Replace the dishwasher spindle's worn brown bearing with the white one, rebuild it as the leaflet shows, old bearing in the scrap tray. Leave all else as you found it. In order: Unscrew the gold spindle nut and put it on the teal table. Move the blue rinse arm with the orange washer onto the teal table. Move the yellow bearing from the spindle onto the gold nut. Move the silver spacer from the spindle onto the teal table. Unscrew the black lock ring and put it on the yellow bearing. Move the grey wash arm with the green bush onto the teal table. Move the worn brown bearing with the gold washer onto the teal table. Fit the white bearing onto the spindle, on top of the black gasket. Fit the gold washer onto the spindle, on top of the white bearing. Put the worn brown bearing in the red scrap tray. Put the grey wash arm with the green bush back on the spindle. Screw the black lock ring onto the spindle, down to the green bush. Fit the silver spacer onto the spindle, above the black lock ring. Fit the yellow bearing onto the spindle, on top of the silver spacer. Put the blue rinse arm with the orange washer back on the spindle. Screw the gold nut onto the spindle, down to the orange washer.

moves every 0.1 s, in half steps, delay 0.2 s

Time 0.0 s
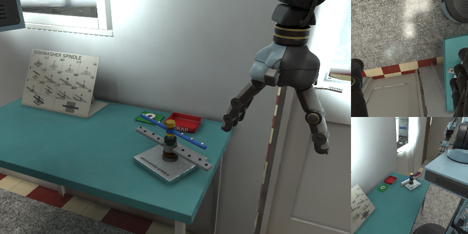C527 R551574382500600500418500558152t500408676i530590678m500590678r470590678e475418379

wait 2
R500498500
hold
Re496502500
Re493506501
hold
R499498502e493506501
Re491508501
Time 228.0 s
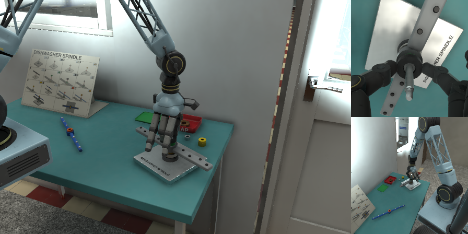C527 R496638484500600500456500410038t500468675i530599675m500530678r470605672e433476459

Rt500499500m500499500r500501500
R500498500500496500500m500501500r500501500
R500500500500490500500
R500500500500454500500t500500499
R500500500500416500500t500499500i500502499m500501500r500501499
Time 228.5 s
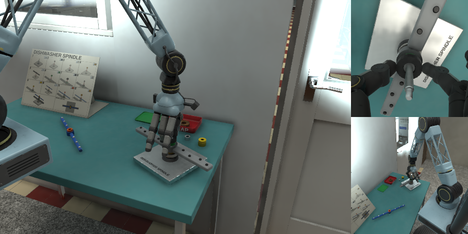C527 R496638484500600500458500409042t500466676i530599675m500531678r470605672e433475459

R501500498500394500500t500497500m500503500r500502499e526496455
R500500500500388500500t500497500m500504500
R500500500500388500500t500497500m500502500
R500500500500390500500t500499500i500509494r500508494
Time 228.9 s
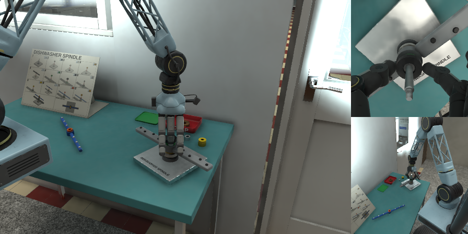C527 R496638484500600500514500401046t500464676i530601674m500533678r470604673e436475454

R498500499502390501500i500513491r500513491
R498500499501390503500i500518487r500513490e530504450
R500498500499390502500i500515489r500512491
R502500501500390500500i500511492r500508493
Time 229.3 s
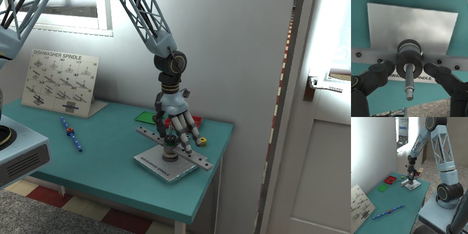C527 R496638484500600500581500441049t500463676i530610668m500535678r470614666e441475445

R500500500502390501500i500506495
R498500499502392501500i500503497e531510448
R500500500500392500500
R500500500500390500500i500504496r500501499
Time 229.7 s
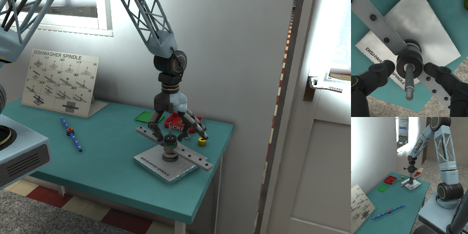C527 R496638484500600500599500515049t500463676i530623658m500535678r470623658e446476436

R500500500499390502500i500505496
R500500500499390502500e533520449
R500502500500392500500
R500500500502396501500
